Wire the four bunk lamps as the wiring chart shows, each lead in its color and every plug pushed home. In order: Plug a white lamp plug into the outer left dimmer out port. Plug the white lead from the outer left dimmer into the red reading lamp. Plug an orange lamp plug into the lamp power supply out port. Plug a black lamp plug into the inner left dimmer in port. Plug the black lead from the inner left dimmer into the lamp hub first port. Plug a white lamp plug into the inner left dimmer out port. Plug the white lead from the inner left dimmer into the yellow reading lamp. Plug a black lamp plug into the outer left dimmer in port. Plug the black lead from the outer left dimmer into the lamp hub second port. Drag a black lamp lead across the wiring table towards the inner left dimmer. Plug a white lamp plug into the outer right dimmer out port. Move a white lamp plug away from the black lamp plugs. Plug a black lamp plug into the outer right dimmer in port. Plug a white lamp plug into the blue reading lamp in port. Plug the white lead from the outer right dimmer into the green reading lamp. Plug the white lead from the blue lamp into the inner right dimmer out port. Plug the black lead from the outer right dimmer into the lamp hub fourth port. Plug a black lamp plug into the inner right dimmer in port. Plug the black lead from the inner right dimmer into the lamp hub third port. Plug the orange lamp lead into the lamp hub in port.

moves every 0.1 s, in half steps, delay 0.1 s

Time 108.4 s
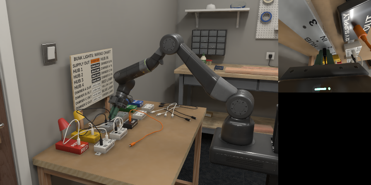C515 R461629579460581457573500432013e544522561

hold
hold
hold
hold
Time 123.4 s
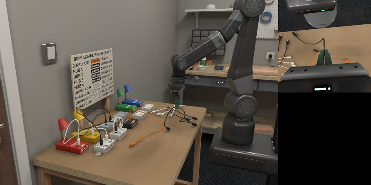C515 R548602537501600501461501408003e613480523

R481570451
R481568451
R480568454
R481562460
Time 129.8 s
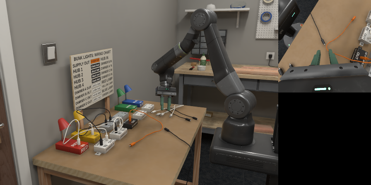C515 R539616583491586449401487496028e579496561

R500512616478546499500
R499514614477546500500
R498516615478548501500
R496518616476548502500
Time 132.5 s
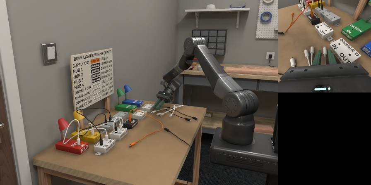C515 R528634634438559449436500577022e582528604

R493516492
hold
hold
R501498497501500502479
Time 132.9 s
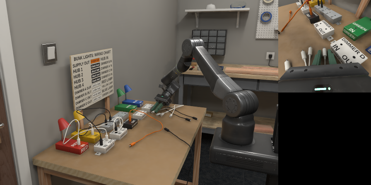C515 R526638633438559449436500577022e580530605

hold
hold
hold
hold
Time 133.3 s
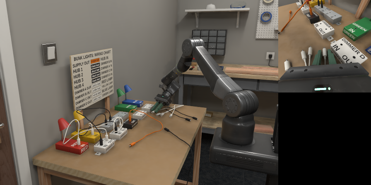C515 R526638632438559449436500577013e580530605

hold
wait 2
R502478499505496497500
R501458502510492494500
R499448505521484488500
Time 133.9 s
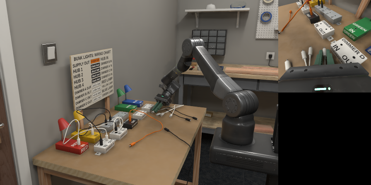C515 R526635633440561449435499576013e580527602

R498452508528478481500
R495454512536474479500
R495460515541470479500
R494466517542470480500
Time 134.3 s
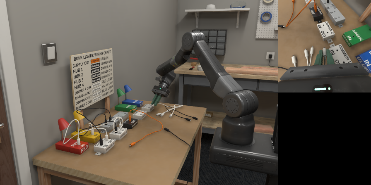C515 R526626635454577455424493565013e578519595

R495472519542470480500
R495476519543470482500
R495480519544470484500
R495486519545470485500
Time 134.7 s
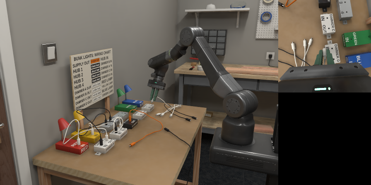C515 R524619640477595477409488539013e572512582

R493486520545470485500
R493490520544472488500
R493494520545472490500
R496498521545470490500
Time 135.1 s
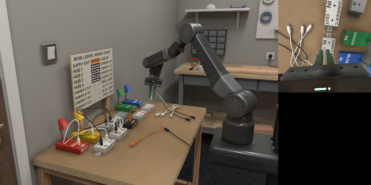C515 R523617644488599502402488517013e570509576

R495498519546470492500
R495502519547470493500
R495506519546472496500
R495512515540474497500
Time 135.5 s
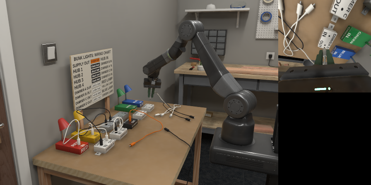C515 R521617650490592537401494488013e569505569

R495514512534478499500
R498520508525484499500
R499526503517488502500
R500524500
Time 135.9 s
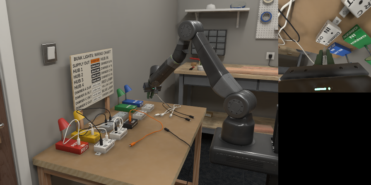C515 R520620653486583554403500474013e568506571

R501520497
R502510499
R502502499500498500500
hold
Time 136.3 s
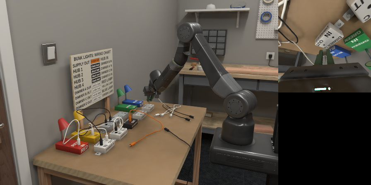C515 R520625653483581556404500471013e568509574

hold
hold
R503504501
R503510501
R500512500
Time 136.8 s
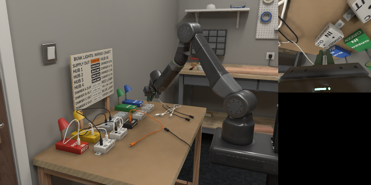C515 R520625653483581556404500471013e568509574

R502510499
R502510499
R502514499
R502520499
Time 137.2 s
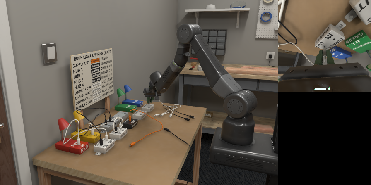C515 R520627653483581557404500471013e568510576

R502524499
R502530499
R502532499
R502526499
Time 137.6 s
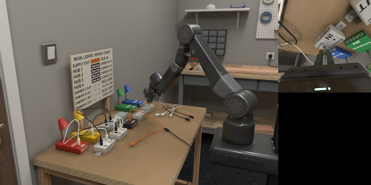C515 R520628653482579558404500471013e568511577

R503518498
R503514498
R503512498
hold
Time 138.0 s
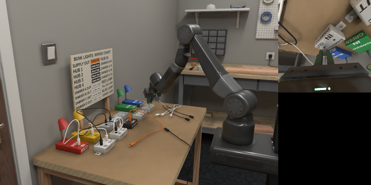C515 R520628653482580557404500471013e568511577

hold
R503506498
R503500498
R502494496
